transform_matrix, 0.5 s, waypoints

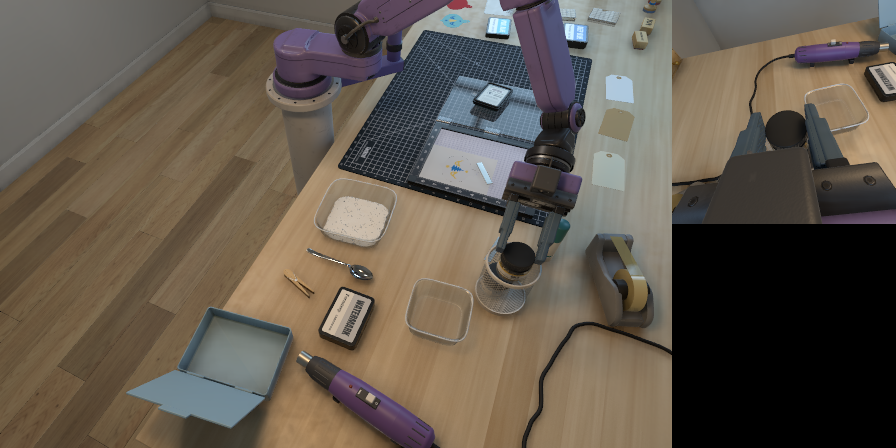R 558 162 140, 64 -65 -41, -71 -71 0, 44. Camera 818 -189 683, -59 17 -79, 34 94 -6
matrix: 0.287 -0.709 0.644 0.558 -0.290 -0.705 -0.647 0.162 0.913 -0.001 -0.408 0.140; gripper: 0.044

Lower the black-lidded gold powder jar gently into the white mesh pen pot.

matrix: 0.288 -0.709 0.644 0.558 -0.294 -0.706 -0.645 0.162 0.912 -0.004 -0.411 0.107; gripper: 0.034
